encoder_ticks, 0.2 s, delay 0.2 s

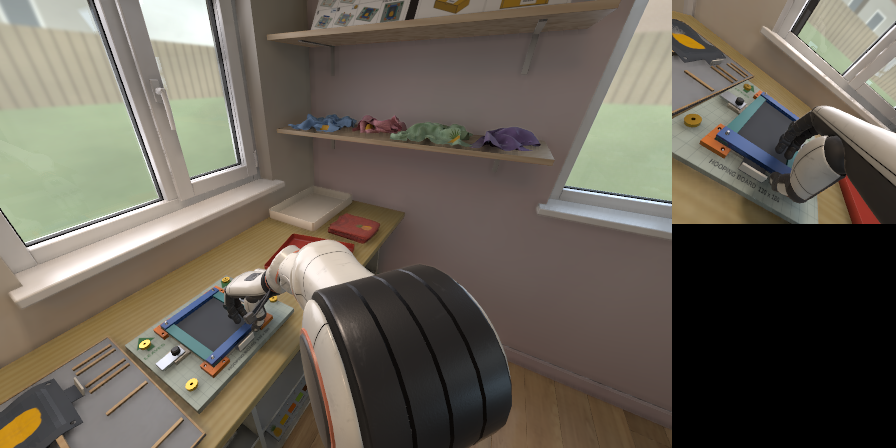R joints 22 -7 132 50 36 -95, 544 -64 863, 14 4 -99, 95 29 14, 35, tips 21 39 176, 34 94 178, 9 95 178, -14 57 94, -30 56 85. Torso joints 359. Base. Camera 7 94 1452, 64 -59 -49, -68 -73 0
2301,1970,3548,2622,2461,971,35,21,39,176,34,94,178,9,95,178,-14,57,94,-30,56,85,359,0,0,2048

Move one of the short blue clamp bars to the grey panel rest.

2299,1983,3563,2672,2441,924,34,21,38,176,34,94,178,9,94,178,-14,58,93,-30,56,85,359,0,0,2048
